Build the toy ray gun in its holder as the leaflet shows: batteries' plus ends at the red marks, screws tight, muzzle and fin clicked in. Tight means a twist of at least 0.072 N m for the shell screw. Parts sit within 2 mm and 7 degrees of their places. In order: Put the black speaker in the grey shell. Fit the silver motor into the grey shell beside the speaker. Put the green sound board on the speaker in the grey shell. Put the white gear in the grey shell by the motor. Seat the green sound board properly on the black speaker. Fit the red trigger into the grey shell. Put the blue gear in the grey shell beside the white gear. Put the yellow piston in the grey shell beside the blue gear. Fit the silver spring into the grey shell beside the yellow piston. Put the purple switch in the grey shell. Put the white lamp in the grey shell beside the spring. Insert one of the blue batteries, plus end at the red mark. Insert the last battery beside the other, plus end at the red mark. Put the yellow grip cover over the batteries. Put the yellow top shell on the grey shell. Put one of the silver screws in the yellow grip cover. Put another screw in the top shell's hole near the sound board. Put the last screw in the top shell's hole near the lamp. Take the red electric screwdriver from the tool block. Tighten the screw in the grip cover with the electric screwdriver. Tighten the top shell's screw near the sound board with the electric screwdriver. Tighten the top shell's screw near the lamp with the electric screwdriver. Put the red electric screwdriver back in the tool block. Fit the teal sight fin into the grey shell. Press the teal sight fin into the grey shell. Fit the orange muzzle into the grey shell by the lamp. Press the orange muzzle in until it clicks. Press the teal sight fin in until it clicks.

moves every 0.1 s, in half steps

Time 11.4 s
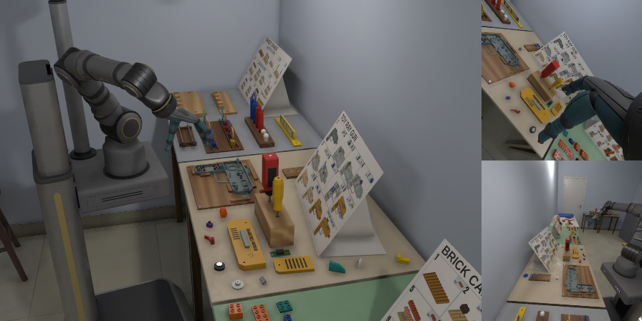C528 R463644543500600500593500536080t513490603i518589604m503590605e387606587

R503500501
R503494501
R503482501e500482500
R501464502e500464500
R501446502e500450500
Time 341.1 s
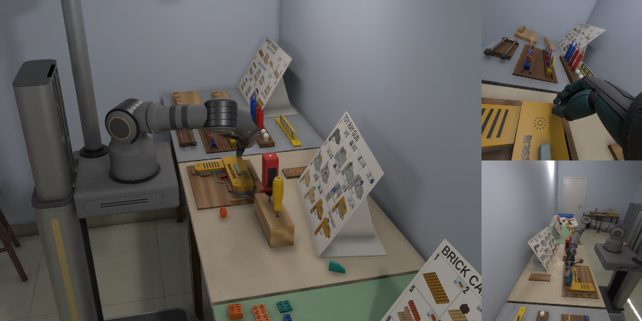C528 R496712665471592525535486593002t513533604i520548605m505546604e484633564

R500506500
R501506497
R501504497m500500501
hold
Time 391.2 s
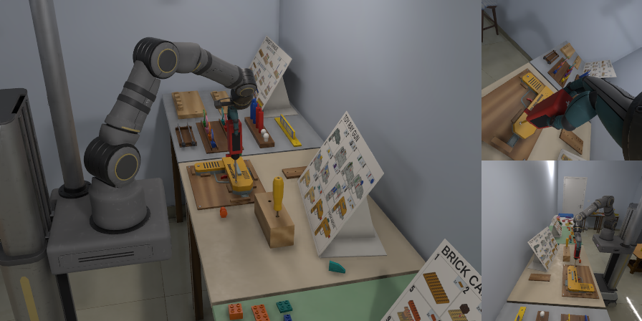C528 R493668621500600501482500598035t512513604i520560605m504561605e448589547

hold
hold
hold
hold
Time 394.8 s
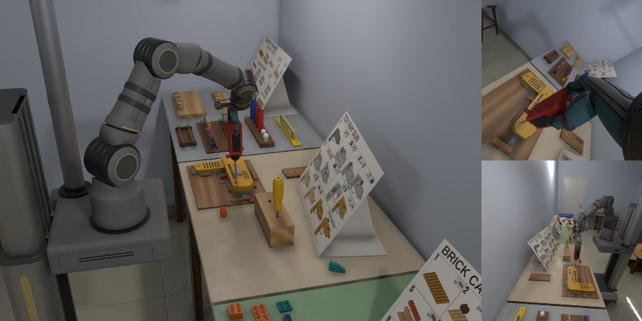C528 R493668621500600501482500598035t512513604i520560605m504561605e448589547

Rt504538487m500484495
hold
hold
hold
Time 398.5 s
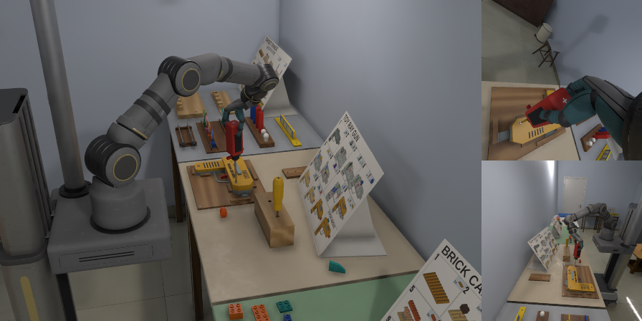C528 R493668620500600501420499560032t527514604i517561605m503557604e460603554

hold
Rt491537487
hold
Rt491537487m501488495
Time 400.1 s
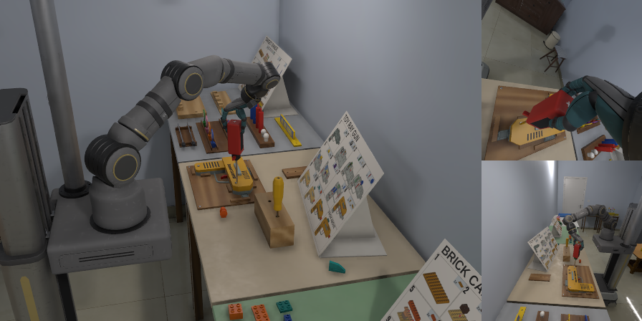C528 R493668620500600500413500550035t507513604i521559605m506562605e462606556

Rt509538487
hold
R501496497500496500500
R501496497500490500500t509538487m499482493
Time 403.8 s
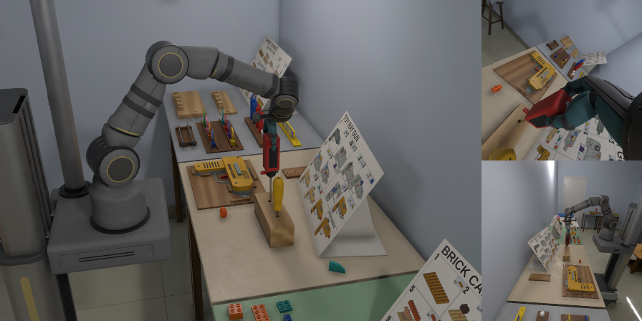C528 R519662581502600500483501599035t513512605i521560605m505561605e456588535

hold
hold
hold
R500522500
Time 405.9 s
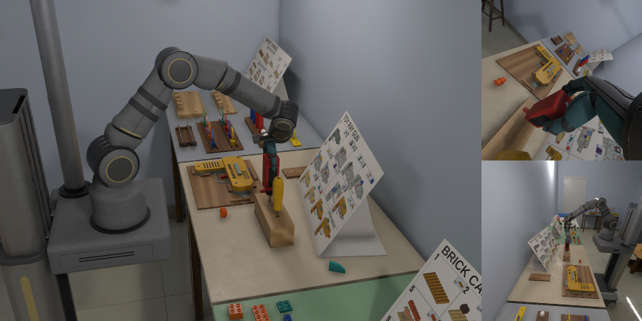C528 R520677581502600500483501599057t513504604i520574605m505573605e460592537

R500476500
R501454497t500504500i500497500m500497500
R501436494t500510500i500492500m500492500
R501426487500502500500t500513500i500488500m500488500
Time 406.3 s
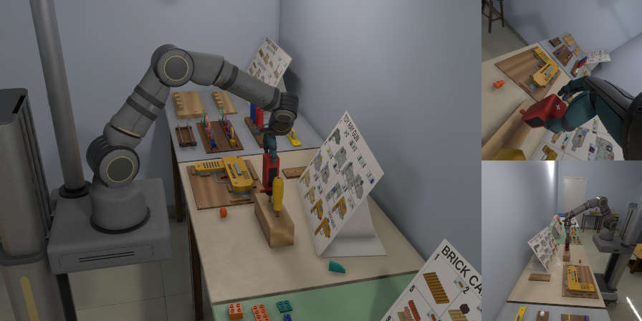C528 R520670580502600500483501599046t513510604i520569605m505568605e458590537

R507420464500506500500t500512500i500488500m500488500
R515420437501510502500t500507500m500493500
R531442409501512502500t500508499i499496499m500496499
R543472396501516502500t500499500i500498500m500498500
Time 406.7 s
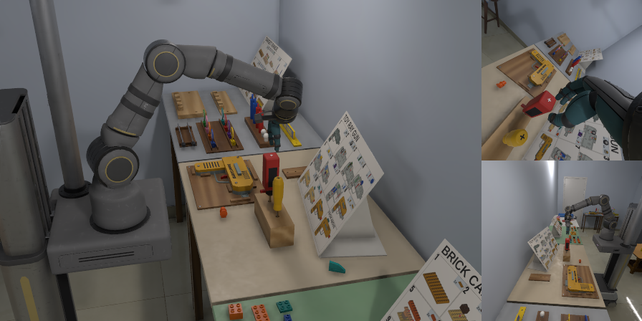C528 R522658570502600500489500599026t513520604i520559605m505559605e455587533

R554520398499516503500t500502500i500497500m500497500
R560558406498516501500t501508499i500495500m500496499
R564586416500514500500t502523493i499488497m500489496
R564596420500514500500t500499500i500499500m500499500e568552479
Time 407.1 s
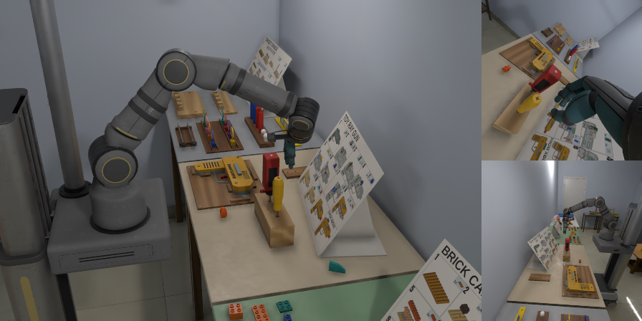C528 R532667555501600500498500600006t514532601i519551604m505552603e462591530

R564600423500514500500t499494502i500503501m500503502
R564598423500514500500
R564600423500514500500m500503501
R564600423500514500500
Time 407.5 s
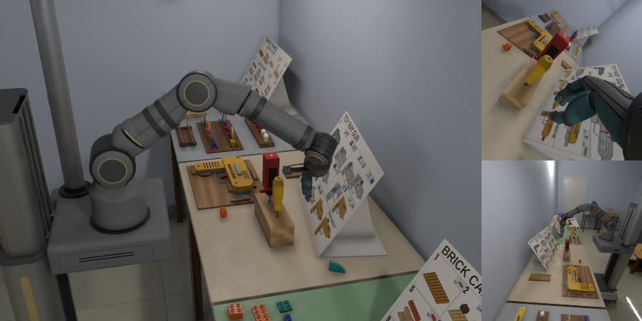C528 R543684542500600500506500600021t513522605i520556606m505557606e473602525

R564600423500516500500
R564600423499516498500
R564600423501516497500
R562598424501514497500
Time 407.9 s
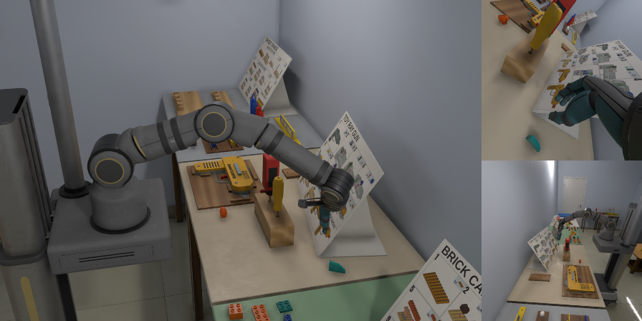C528 R554701529500600500515500599022t513522605i520556606m505557605e483618519

R556586433502512499500
R545572445500510500500
R530546465
R515522483499504498500
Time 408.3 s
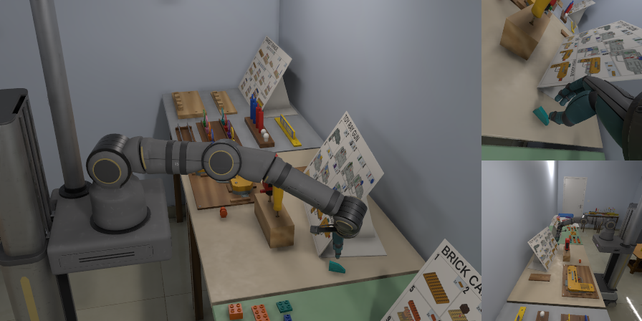C528 R560712521499600500519500598022t513522605i520556606m505557605e487638511

hold
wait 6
R501498502
hold
hold
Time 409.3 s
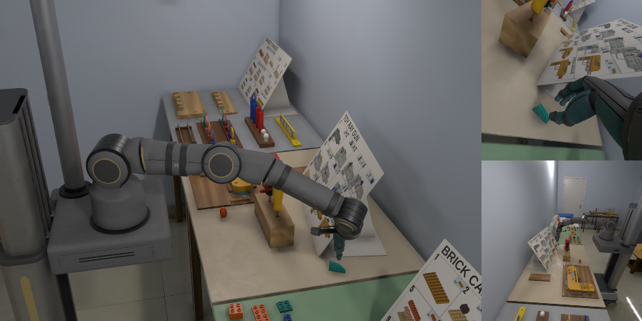C528 R561712520500600500520500598022t513522605i520556606m505557605e487640511

hold
R492514498500506500500
R483528497502510499500
R481538496502512499500
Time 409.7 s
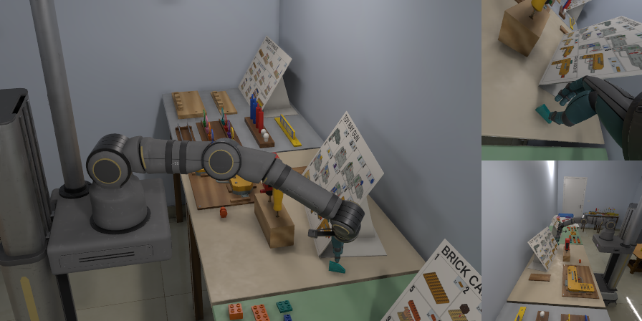C528 R560715520500600500524500597022t513522605i520556606m505557605e487638511

R482538495500510500500
R489534498
R493528497500504500500
R497520499
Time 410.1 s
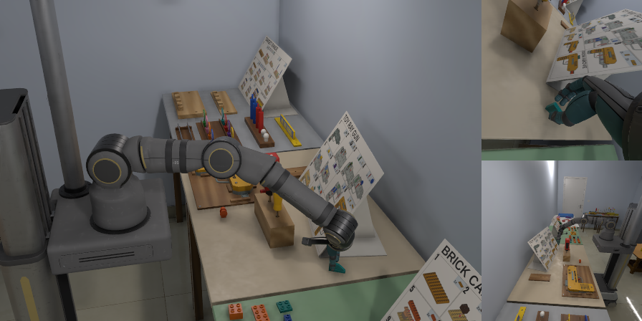C528 R558720520500600500527500596022t513522605i520556606m505557605e487637512

hold
hold
Rt500505500i500496500m500497500
Rt500507500i500494500m500495500
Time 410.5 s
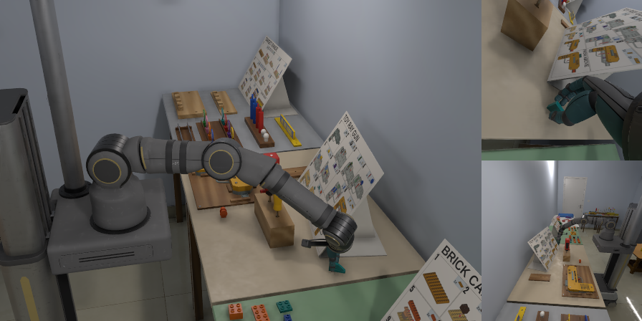C528 R558722520500600500527499596021t513522605i520556606m505556605e487638512

Rt500507500i500494500m500495500
Rt500506500i500494500m500494500
Rt500506500i500494500m500494500
Rt500506500i500494500m500494500
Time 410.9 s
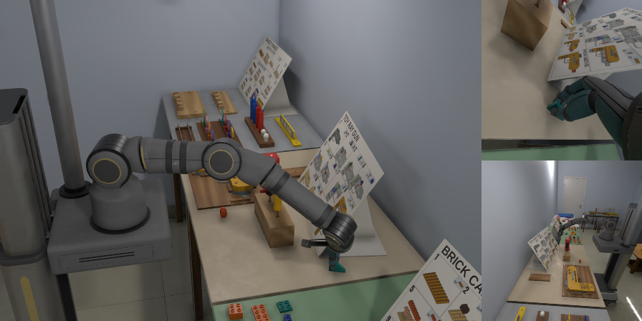C528 R558722520500600500527499596006t513530605i520548606m505549606e487638512

Rt500501500m500494500
Rt501506498i500496499m500498499
Rt501511495i499495497m500497497
Rt502516494i499494497m499496497
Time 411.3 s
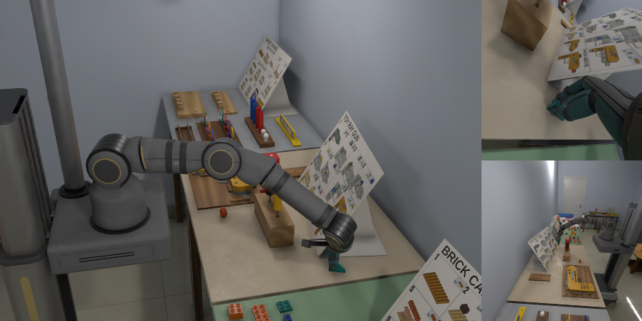C528 R558722520500600500527500596004t513531605i520546606m506548606e487638512

R500496500m499495497
R500484500t502513495
R500468500i498493497m500494497
R499458498
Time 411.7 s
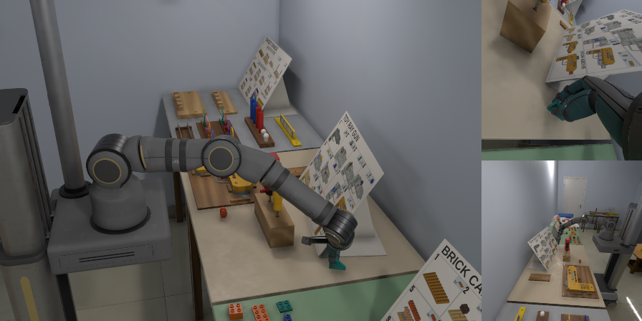C528 R558719520500600500527499596003t513532604i521547606m505548605e487636512

R499458498
R500470500
hold
hold
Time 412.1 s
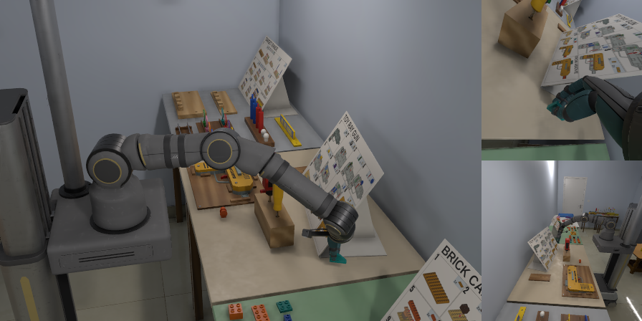C528 R558714520501600500527499596003t513532604i520547605m506548605e487632513

hold
hold
R488474501500488500500
R477448506500476500500
R466418521498468501500e483432511
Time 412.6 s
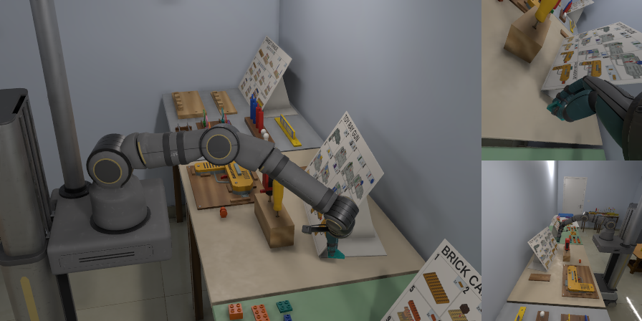C528 R557711520501600500522499598003t513532604i520547605m506548605e486629513

R458406541498470501500e478416525
R459408568500486500500
R463420592501506502500
R469430608501520502500
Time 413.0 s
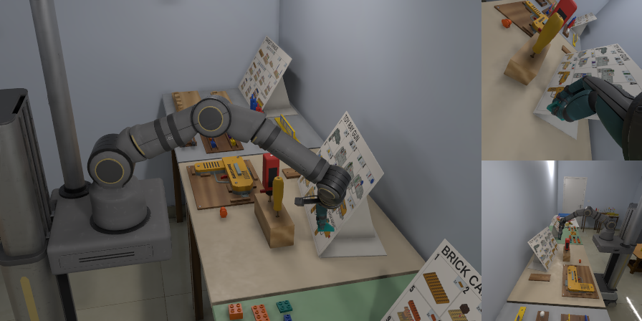C528 R550696530501600500512500599003t513532604i520547605m506548605e482614519

R472438616501524502500
R473440617500526500500
R471442618501526502500
R474442619501526502500
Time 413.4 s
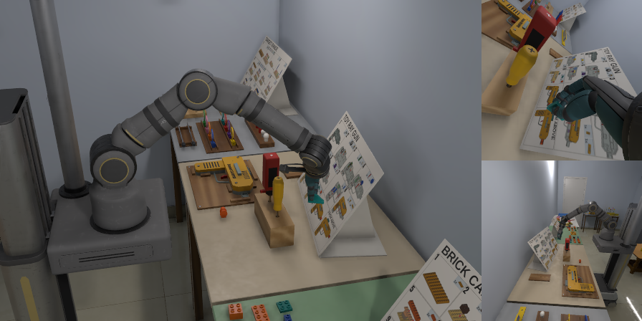C528 R545685552500600500529500596003t513532604i520547605m506548605e473602529

R474442619501526502500
R476444618500526500500
R473444617500528500500
R474442619500528500500
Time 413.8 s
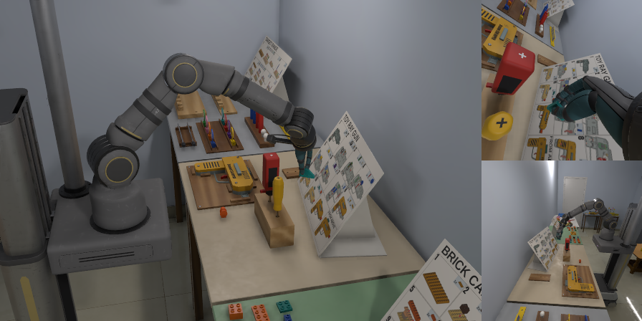C528 R541676572500600500543500590003t513532604i520547605m506548605e464595537

R471444618500528500500
R466452617500528500500
R455464615502528499500
R436486606502528499500
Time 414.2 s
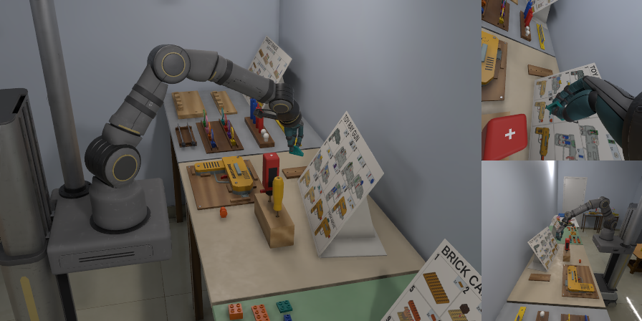C528 R535668591500600500557500582003t513532604i520547605m506548605e455592544

R418508594502528499500
R405528581500526500500
R398538571500524500500e437488528
R394544564500520500500e439492527
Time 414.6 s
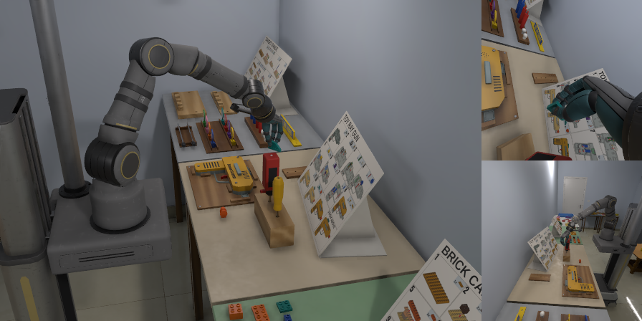C528 R519673605500600500569500572003t513532604i520547605m506548605e445589550

R392546558500516500500e436498531
R390548555500512500500e431504537
R392548551500508500500e424512544
R402542544500506500500e424518544
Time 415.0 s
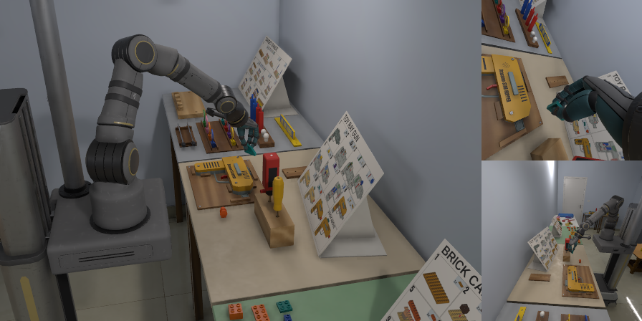C528 R503680614500600500574500568003t513532604i520547605m506548605e433589556

R420534535500506500500t503513496
R450520522
hold
R494502502
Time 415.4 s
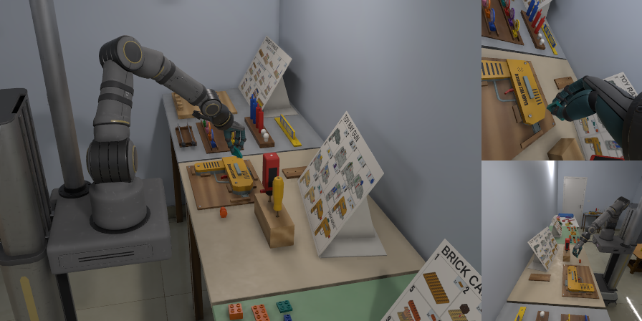C528 R493685619500600500575500566003t513532605i520547605m506548605e425592560

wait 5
R502500496
hold
hold
hold
